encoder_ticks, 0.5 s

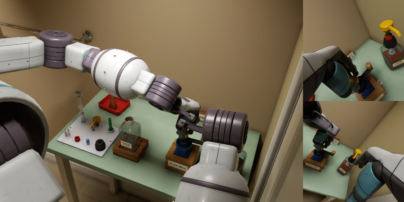R joints 4 48 29 131 53 -91 14, 484 -479 255, 0 0 -100, 100 0 0, 119, tips 21 -14 152, 30 130 154, 6 130 155. L joints 87 0 -91 94 38 -91 90, 603 -297 173, -1 1 -100, -100 5 1, 17, tips 21 -37 153, 33 -74 155, 9 -75 154. Torso joints 540. Camera -101 -635 918, 65 44 -62, 57 -82 0
2099,2597,2376,3535,2654,1014,2209,119,21,-14,152,30,130,154,6,130,155,3043,2043,1017,3114,2477,1009,3075,17,21,-37,153,33,-74,155,9,-75,154,540

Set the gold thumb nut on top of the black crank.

2099,2597,2375,3534,2654,1014,2209,119,21,-14,152,30,130,154,6,130,155,3039,2043,1015,3109,2473,1014,3074,2,23,-58,146,32,-63,151,8,-65,150,540
